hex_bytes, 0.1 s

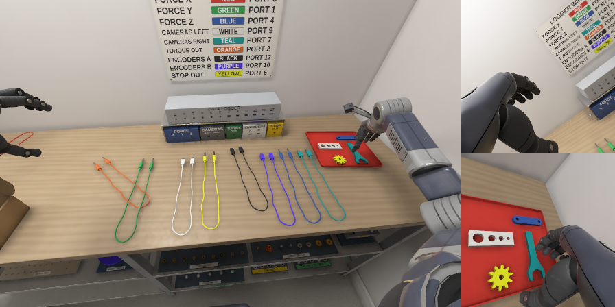R 506 479 553, -1 100 0, 59 0 81, 69, tips 15 4 124, 21 88 125, 4 89 126, -12 89 122, -27 88 110. L -395 223 302, 6 76 64, -7 65 -76, 80, tips 15 1 124, 21 -94 126, 4 -94 125, -13 -94 122, -27 -94 107. Base. Head -5 44. Camera 1470, 0 70 72, 100 0 0

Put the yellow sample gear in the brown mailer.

8477D78DA7F87F79025418008008008008008008008008008008008008008008008008008008008008002B1800800800800800800800800800800800800800800800800800800800800
